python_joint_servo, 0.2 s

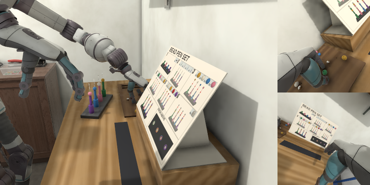R joints 67 85 -75 136 -136 60 -118, 489 -349 288, 0 0 -100, 100 0 0, 119, tips 21 -14 152, 30 130 154, 6 130 155. L joints 53 43 -72 91 31 -50 49, 706 182 29, 0 0 -100, -98 19 0, 17, tips 22 -32 153, 23 -84 155, 8 -54 93. Torso joints 565. Base. Camera 720 -845 482, -1 93 -37, 100 1 -1
right.servo_j([1.164, 1.491, -1.304, 2.372, -2.365, 1.054, -2.052])
right.gripper.move(0.119)
right.move_thumb(0.021, -0.014, 0.152)
right.move_index(0.030, 0.130, 0.154)
right.move_middle(0.006, 0.130, 0.155)
left.servo_j([0.927, 0.751, -1.248, 1.595, 0.532, -0.865, 0.849])
left.gripper.move(0.017)
left.move_thumb(0.022, -0.032, 0.153)
left.move_index(0.023, -0.084, 0.155)
left.move_middle(0.008, -0.054, 0.093)
torso.move(0.565)
base.move(0.000, 0.000, 0.000)

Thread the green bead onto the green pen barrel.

left.gripper.move(0.010)
left.move_thumb(0.022, -0.037, 0.153)
left.move_index(0.024, -0.079, 0.155)
